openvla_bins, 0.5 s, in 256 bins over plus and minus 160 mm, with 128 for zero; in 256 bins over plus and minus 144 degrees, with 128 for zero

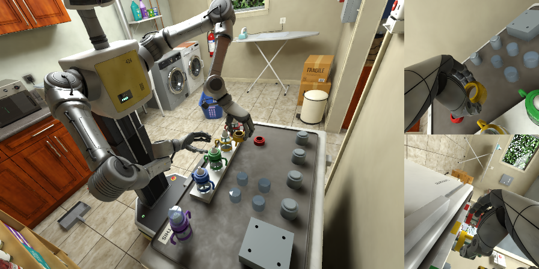R 24 58 935, 97 22 -5, 18 -62 77, 78, tips 11 4 134, 25 98 135, 7 98 135, -11 98 132. L 158 1 788, 15 80 58, -82 -23 53, 46, tips 14 -20 134, 25 -82 135, 6 -83 135, -12 -77 131. Base. Camera 658, -16 -79 -60

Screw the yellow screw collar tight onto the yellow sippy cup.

128 128 128 128 128 128 192 128 128 128 128 128 128 128 128 128 128 128 128 84 94 163 123 104 110 77 127 128 128 128 128 128 128 128 128 128 128 128 128 128 128
